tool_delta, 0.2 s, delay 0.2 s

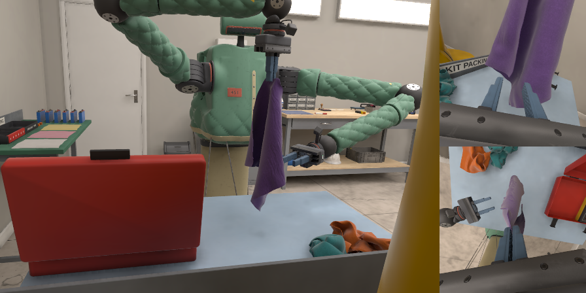R 156 14 1023, 0 100 0, -79 0 -61, 3. L 249 288 1069, -75 11 -65, -66 0 75, 36. Base. Camera 504, 1 22 97, 100 -4 0

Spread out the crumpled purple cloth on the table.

R505503500500500504498 L499497509499501500500 B500500500
